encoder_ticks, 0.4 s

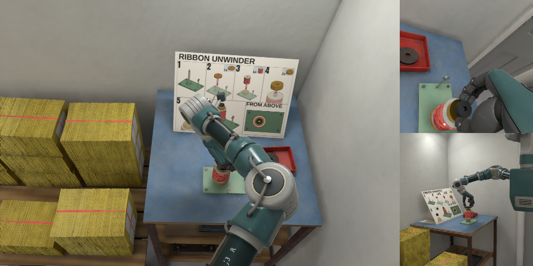R joints 103 36 -118 75 92 -108 158, 565 -294 958, 1 0 -100, -57 -82 -1, 27, tips 13 25 125, 24 66 125, 6 67 125, -10 43 56, -22 42 51. Torso joints 682. Base. Camera 87 -192 1821, 56 -2 -83, 1 -100 4
3222,2463,709,2901,3094,817,3849,27,13,25,125,24,66,125,6,67,125,-10,43,56,-22,42,51,682,0,0,2048

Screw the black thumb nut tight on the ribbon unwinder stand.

3308,2578,642,3175,2843,1012,3485,40,14,19,124,24,73,125,6,73,125,-10,40,63,-21,39,56,681,0,0,2048
